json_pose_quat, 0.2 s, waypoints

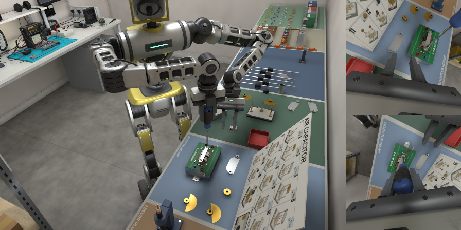R 418 63 218, 0 0 -100, 21 98 1, 33. L 397 172 112, 58 -40 -71, -57 -82 0, 32. Base. Camera 1045 -276 772, -76 25 -60, 37 93 -7
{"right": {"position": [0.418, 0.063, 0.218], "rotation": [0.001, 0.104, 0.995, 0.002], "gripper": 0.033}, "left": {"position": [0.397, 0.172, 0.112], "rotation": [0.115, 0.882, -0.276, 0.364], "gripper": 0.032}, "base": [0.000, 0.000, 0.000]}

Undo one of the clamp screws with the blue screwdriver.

{"right": {"position": [0.418, 0.063, 0.217], "rotation": [0.001, 0.333, 0.943, 0.002], "gripper": 0.023}}
